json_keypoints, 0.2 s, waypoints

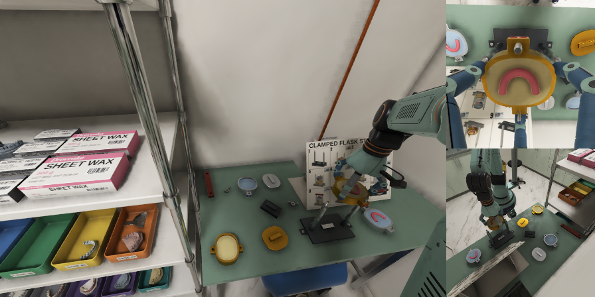R 353 -271 233, 1 1 -100, 50 87 1, 96, tips 0 -59 147, 48 27 147, -48 27 147. Base. Camera 59 196 663, 79 -13 -60, -16 -99 0
{"arm": {"points": [352.3, -271.5, 353.2, 324.2, -321.0, 232.6, 382.3, -220.1, 233.8], "thumb": [0.0, -58.7, 146.9], "index": [48.1, 26.9, 146.7], "middle": [-47.7, 27.0, 146.7]}, "base": [0.0, 0.0, 0.000]}

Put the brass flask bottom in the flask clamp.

{"arm": {"points": [347.8, -267.3, 335.7, 321.3, -310.8, 215.7, 373.9, -223.7, 215.7], "thumb": [0.0, -35.1, 145.0], "index": [14.8, 8.1, 138.6], "middle": [-15.2, 10.0, 139.7]}, "base": [0.1, -0.1, 0.000]}
